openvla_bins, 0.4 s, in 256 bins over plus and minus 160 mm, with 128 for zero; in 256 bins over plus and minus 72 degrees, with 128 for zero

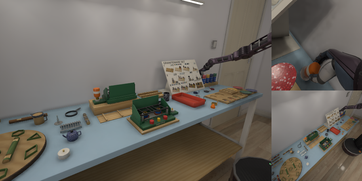R 676 -130 1397, 1 96 29, -69 -21 69, 31, tips 12 17 104, 20 60 105, 5 61 105, -8 33 50, -18 33 45. Base. Camera 355, -1 -96 -29

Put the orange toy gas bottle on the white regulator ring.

126 82 96 128 117 125 52 128 128 128 128 128 128 128 128 128 128 129 127 128 128 128 128 128 128
